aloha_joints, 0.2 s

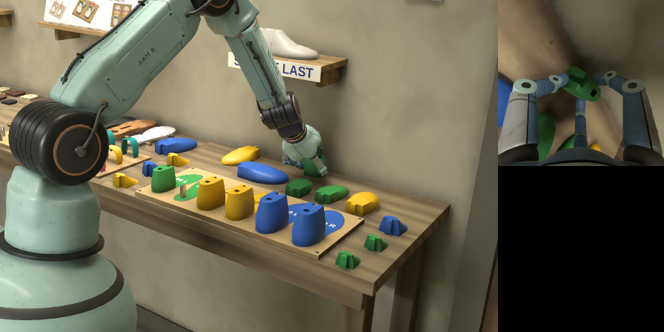R joints 10 37 99 141 15 -89, 659 -89 38, 72 1 -70, 37 -86 36, 43, tips 0 -30 145, 26 14 144, -25 14 145. Torso joints 205. Base. Camera -596 -747 552, 77 53 -35, 57 -82 3
[0.179, 0.639, 1.732, 2.458, 0.258, -1.548, 0.30, 0.000, -0.030, 0.145, 0.026, 0.014, 0.144, -0.025, 0.014, 0.145, 0.205, 0.000, 0.000, 0.000]

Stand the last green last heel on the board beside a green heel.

[0.189, 0.579, 1.801, 2.448, 0.269, -1.565, 0.19, 0.000, -0.021, 0.142, 0.013, 0.008, 0.140, -0.013, 0.007, 0.140, 0.205, 0.000, 0.000, 0.000]
